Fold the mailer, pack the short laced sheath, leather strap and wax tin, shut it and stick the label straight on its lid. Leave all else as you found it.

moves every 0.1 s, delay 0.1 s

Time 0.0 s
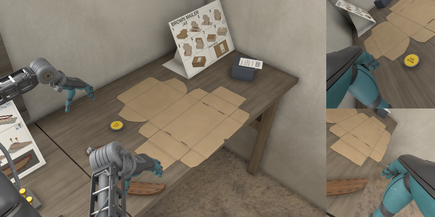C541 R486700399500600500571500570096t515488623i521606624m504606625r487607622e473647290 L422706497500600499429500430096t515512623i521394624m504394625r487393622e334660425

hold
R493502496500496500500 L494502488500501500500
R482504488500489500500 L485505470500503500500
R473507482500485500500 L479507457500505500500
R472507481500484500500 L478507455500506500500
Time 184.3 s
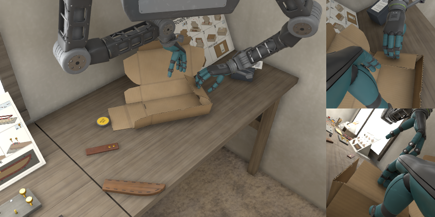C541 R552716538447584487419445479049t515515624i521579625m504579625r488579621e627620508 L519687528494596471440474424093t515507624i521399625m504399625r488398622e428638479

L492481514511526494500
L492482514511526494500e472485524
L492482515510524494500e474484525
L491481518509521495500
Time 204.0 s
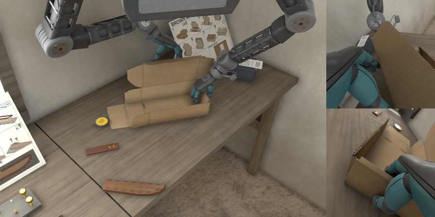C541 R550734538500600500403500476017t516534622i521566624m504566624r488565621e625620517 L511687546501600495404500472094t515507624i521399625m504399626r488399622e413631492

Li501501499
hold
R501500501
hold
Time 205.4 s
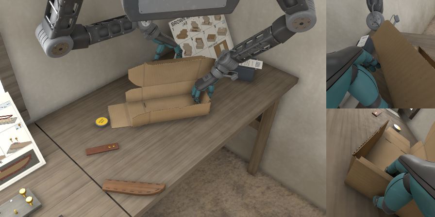C541 R551734538498600499403498476016t516534622i522565625m505565624r487565621e626619517 L511687546501600495404500472094t515507624i521399625m504399626r488399622e413631492

R501497500498500506500
R502497500498500506500
R501497500499501506500
R501498500499501504500
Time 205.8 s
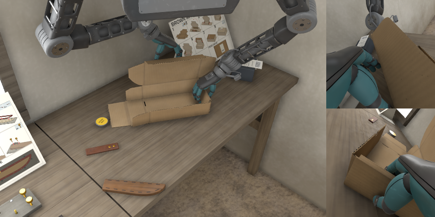C541 R552733538489599497404489476016t516534622i523565625m505565624r487565621e626620515 L511687546501600495404500472094t515507624i521399625m504399626r488399622e413631492

R500499500
R499499500500500501500
Ri497478491m500490496r501491497
R500499500500500501500
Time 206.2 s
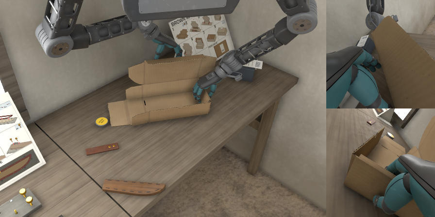C541 R552732538487599497404487477016t516534622i523565625m505565624r487565621e626620514 L511687546501600495404500472094t515507624i521399625m504399626r488399622e413631492

hold
hold
R499502500500500497500
R498504499501500493500
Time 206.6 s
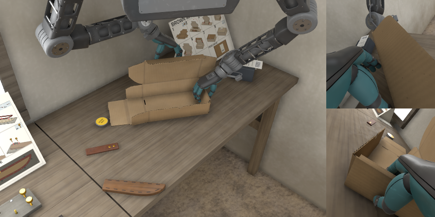C541 R552732538487599497404487476015t515534622i520565624m504565624r487564621e626620514 L511687546501600495404500472094t515507624i521399625m504399626r488399622e413631492

R497504500502500491500
R498504499503500491500t502524490i500483494m500493497r501493498
R498503500502501493500t500509497i500495498m500498499r500498499
R498501499501501496500t500500499i500502500m500502500r500502500
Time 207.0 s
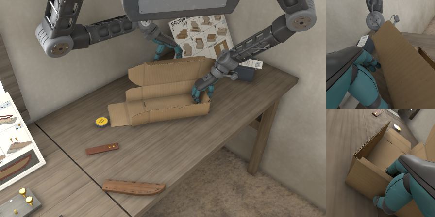C541 R551734538500600500403500476016t515533623i520564624m504564623r487563621e626619518 L511687546501600495404500473094t514507624i521399625m504399626r488399622e413631492

R498500499501500497500t500499499i500504500m500503500r500504500e499499505
R498501499501500495500 Lt501500500
R497500499502500490500
R496499498503500486500t501503501i501500501m500501502r500499501 Lt502500500
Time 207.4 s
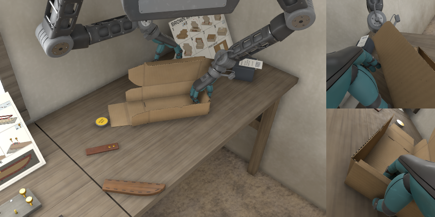C541 R550734538507600501403507476024t515529622i520568624m504568623r487567621e625619520 L511687546501600495404500472094t515507624i521399625m504399626r488399622e413631492

R498499500503500490500t502519495i501491498m500496500
R501500501t504535485i500481494m500491497
Rt505536482i500479493m500488496
R501499500t504529485i500478492m500487495r500498500 Lt499500500
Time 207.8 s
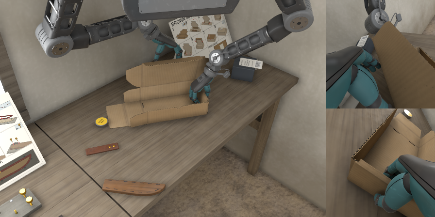C541 R551734538518598504405519477006t516543619i520564624m504565623r487566622e624620519 L511687546501600495404500472094t516507624i521399625m504399626r488399622e413631492

R501499500t504522489i499478492m501487495r500497500
Rt503523488i498478491m501487495r500496500
R502500501t504525487i499478491m501487495r500496500
Rt504527486i501477491m500486495r501493497
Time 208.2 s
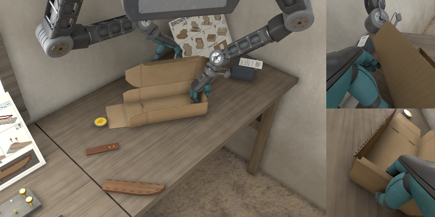C541 R551734538518598504405519477004t515543620i519562624m505562624r487563622e624620519 L511687546501600495404500472094t515508624i521399625m504399626r488399622e413631492

Rr501492497
Rt504529484i497477490m500486494r501494498
Rt503531483r500497499
hold
hold
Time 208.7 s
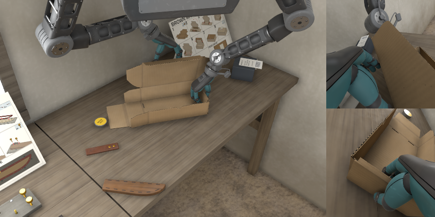C541 R551734538518598504405519477004t517541622i525559624m504560624r488560621e624620519 L511687546501600495404500472094t515508624i521399625m504399626r488399622e413631492

R500503499499500504500t502526487i495483493m500490496 L497499510500501500500
R501505500498500507500t501522490i495485494m500491496r501498500 L494497521500502500500
R502506502498500508500t501519492i496485494m501492496r501499500 L493496525500502500500
R502507503499500508500t501517493i499487495e499499506 L494498521500502500500
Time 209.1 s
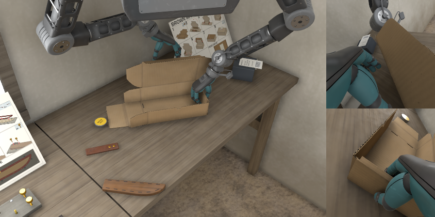C541 R551734537511599502404511476004t516541622i521560624m504560624r488560621e625619520 L509686552501600495403500474094t515508624i521399625m504399626r488399622e413630495

R502508502499501506500t501516494i500489496m501494497r500499500e498501504 L494500518
R502509502499501504500t501516494i500491497e496504501 L495500516
R502510502500500503500t501515494m500496499 L496500514
R502509502500500503500t501515494i499492497 L497500513
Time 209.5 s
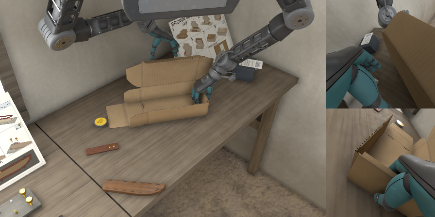C541 R551736538502600500403502476004t516540622i520559624m505559622r488559621e624619521 L507686559501600495403500475094t515508624i521399625m504399626r488399622e414629500

R502507501t501514494i500492497 L498500508
R502506501t501515494i500494498m500498500r500497499 L495499502500499500500t500493500i500506500m500505500r500505500
R504502502500500500500 L476494495503494501500t500487500i500512500m500511500r500511500
R507498502500499500500 L456490489505488502500t500489500i500511500m500511500r500511500
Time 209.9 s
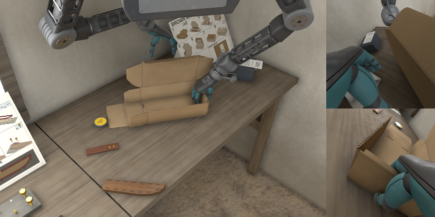C541 R551737538500600500403500476004t516540622i521559624m505560624r488559621e624620521 L505686562501600496404500474086t515503624i521403626m504402626r488402622e414629502

R513498503500497500500i500492498m500496499 L449489480503483501500t500497500i500501500m500501500r500506500
R519499504500496500500 L454489473501481500500t500489500i500506500m500503499r500503500
R524500506500496499500t501514495i500490497m500495498 L460493467500481500500t500495500i500502500m500501500
R524500506500495500500 L464496462500481500500t500488500i500506500m500505500
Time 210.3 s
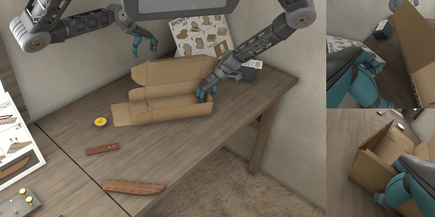C541 R557736539500600500404500472005t516540622i521560624m505560624r488559621e626618521 L484681553500600500413500450065t515491625i521412626m504409625r488411622e398622485

R524500506500495500500t501515494m500495498r500499500 L470499458500481500500t500505500i500499500m500502500
R523500505500495500500 L477502455500481501500
R521500505500495500500i499489497 L491505454500483501500
R520500505500496500500t500515494i499489496r500498499 L503508453500485500500e512491449
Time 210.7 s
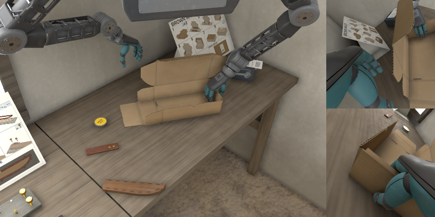C541 R567736542499600500407499464004t517540623i521560625m504559624r488558621e628616521 L472681534500600500431500428066t515493625i521413626m504412625r488411622e388611463

R518499505500496499500 L509510453500486500500
R517500504500496499500 L512510454500487501500
R513500504501497500500 L516510458500488501500
R511500503501498500500 L519510463500490500500
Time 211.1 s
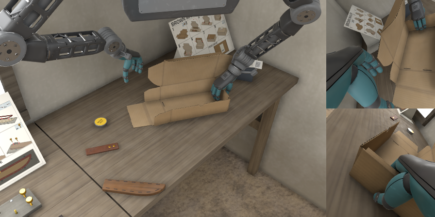C541 R575736544500600500409500459004t517540623i520560624m504558624r488557621e630614521 L476685514500600500447500415067t515494624i521413626m504412625r488411622e396607441

R507502501 L513506477500494500500
R501504501
R498505501
R499507501
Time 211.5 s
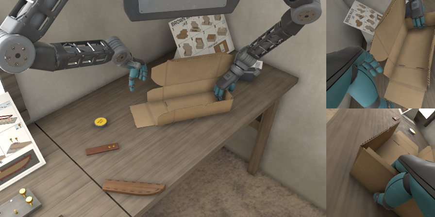C541 R577737544500600500409500458004t517540623i520560624m504558624r488556620e630614521 L480687506500600500454500411067t515494624i521413626m504412625r488411622e405605429

hold
Rt500516493i500491497m500497499
L499500500
hold
Li500499500
Lt500502500i499497500m500505499r500501500
Lt500507500i498491500m500522491r500516496
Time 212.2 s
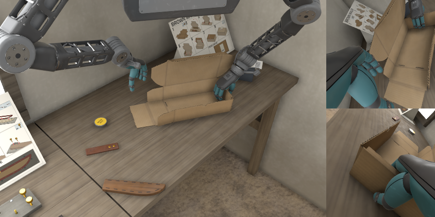C541 R577737544499600500409499458004t517540622i520560624m504558624r488556620e630614521 L480687506500600500454500411068t515495624i521412626m504412625r488411622e405605429

Lt500513500i496489500m501540469r501540479
Lt500512499i495486498m501534459r502545455
Lt500510498m502519462r502527453
Lr501508469
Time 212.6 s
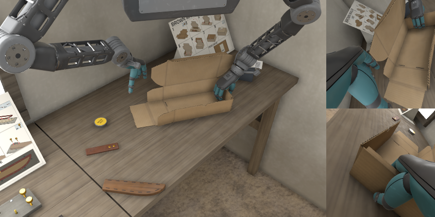C541 R577737544499600500409499458004t517540622i520560624m504558624r488556620e630614521 L480687506500600500454500411068t515508624i516397625m505453588r489458587e405605429

Lm501501492
Lm500500498r500500496
hold
L501500499500501500500
L505500498500502498500
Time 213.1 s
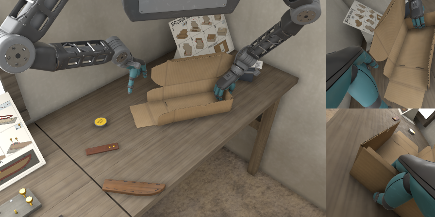C541 R577737544499600500409499458004t517540622i520560624m504558624r488556620e630614521 L480687506500600500454500411072t515512623i515395624m506456575r490460567e405605429

L510501496499504496500
L515501494499506493500e497503506
L521500492499508491500e496504507
L524499490498509489500e495505510
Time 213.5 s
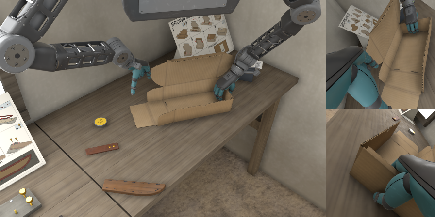C541 R577737544499600500409499458004t517540622i520560624m504558624r488556620e630614521 L485687504506600499449502414072t515512623i515394624m506456575r490460566e404606430

L526498489498510487500e493505512
L527497488499511485500e492505514
L527495488500510484500e491505516
L525493488500508483500e490505518
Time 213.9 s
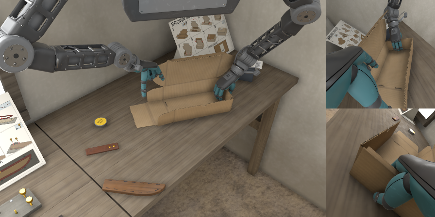C541 R577737544499600500409499458004t517540622i520560624m504558624r488556620e630614521 L498686500524597495438512423072t515512623i515394624m506456575r490460566e402609435

L522492490500507483500e489505519
L517492493500505483500e489504520
L512493496500502485500e489503521
L506496499500499487500e489502521
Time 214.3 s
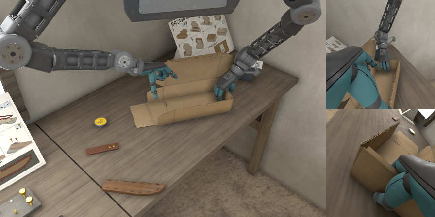C541 R577737544499600500409499458004t517540622i520560624m504558624r488556620e630614521 L509683495547588492435528429072t515512623i515394624m506456575r490460566e398611442

L500499503500496488500
L493502507501493491500e489499520
L488506510501492494500e490498518
L484511512500490498500e491498517
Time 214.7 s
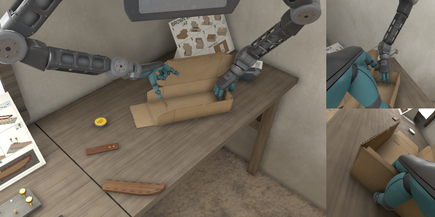C541 R577737544499600500409499458004t517540622i520560624m504558624r488556620e630614521 L510681497562579496445539427072t515512623i515394624m506456575r490460566e393611451

L480514514499489500500e491498516
L476516514499489503500e492497514
L474518513499489505500e493496512
L473518511499490506500e494496511
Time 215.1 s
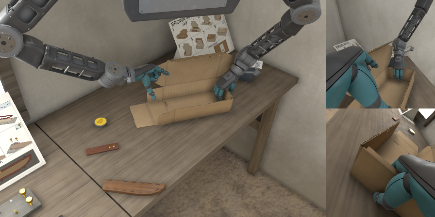C541 R577737544499600500409499458004t517540622i520560624m504558624r488556620e630614521 L501687503562579505457539419072t515512623i515394624m506456575r490460566e389610458

L473518510499491506500e494497509
L476515508499492506500e495497507
L480513506499493506500e497497505
L484510504500495505500e498498504
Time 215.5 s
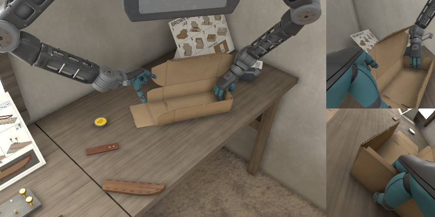C541 R577737544499600500409499458004t517540622i520560624m504558624r488556620e630614521 L490695507553584512465534413072t515512623i515394624m506456575r490460566e387608462

L490506502500497503500e498499502
L494503501500499502500
hold
hold
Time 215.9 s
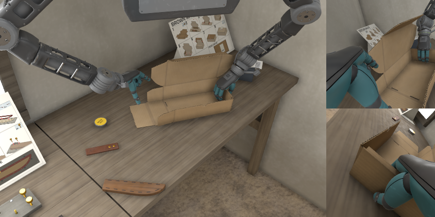C541 R577737544499600500409499458004t517540622i520560624m504558624r488556620e630614521 L485698509548586514468532411072t515512623i515394624m506456575r490460566e386608464

hold
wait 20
L500499516t500490502i500509502
L504499530t500489503i500506502m500500499r500500499
L519499529t501473502i501520504m500500497r500500497
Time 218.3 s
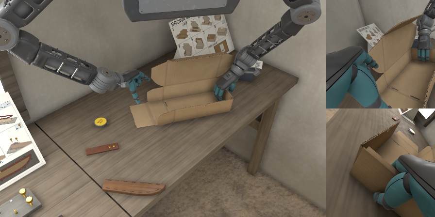C541 R577737544499600500409499458004t517540622i520560624m504558624r488556620e630614521 L485698511548587514468532411068t515510623i515397625m506456575r490460566e386608464

L535500518t500496501i500505501m500501500r501500500
L541499515t501484500i501520501m500500499r500500499
L535498517t500510498i500493497m500500502r500500502
L517496524t500494499i500504500m500500499r499500500
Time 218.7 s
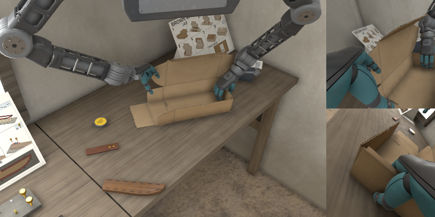C541 R577737544499600500409499458004t517540622i520560624m504558624r488556620e630614521 L498698521548587514468532411044t515493626i516413628m506457573r490460565e394617467

L498494531t499512498i499488498m500500501r500500501
L488495535
L488498536
L488503536
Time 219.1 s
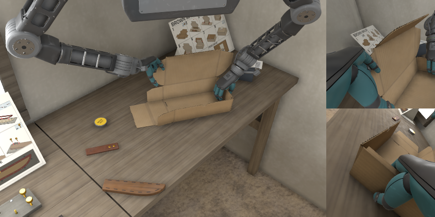C541 R577737544499600500409499458004t517540622i520560624m504558624r488556620e630614521 L501696534548587514468532411052t515499625i515407626m506456574r490460566e395620474

L490505530t500501500
L496503502i499497499
L503499471
L507498454
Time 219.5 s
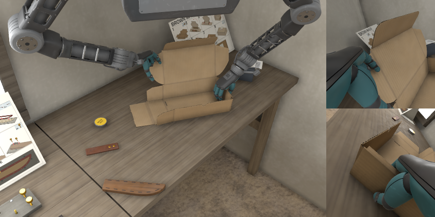C541 R577737544499600500409499458004t517541622i520560624m504558624r488556620e630614521 L498697544548587514468532411057t515502624i515405626m506456574r490460566e395620480

L505497456
L487498465i500501500
L468500474
L458501478
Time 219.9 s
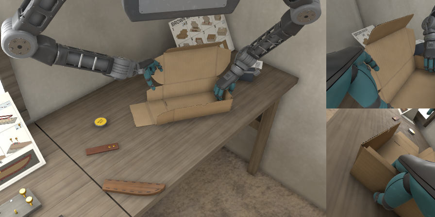C541 R577737544499600500409499458004t517541622i520560624m504558624r488556620e630614521 L498696526548587514468532411057t515502624i515404625m506456574r490460566e393617469

L461501480e479473492
L476501488
L492500496
L499500499
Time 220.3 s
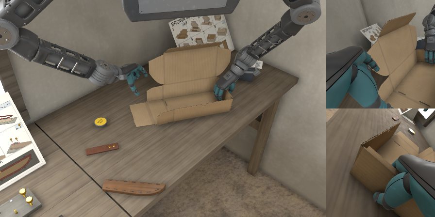C541 R577737544499600500409499458004t517540622i520560624m504558624r488556620e630614521 L482697518548587514468532411057t515502624i515404625m506456574r490460566e385607465

hold
L499503503500500501500t500494500i500506499
L498515516499500504500i500507499
L496528530498500507500t500495498i500506497
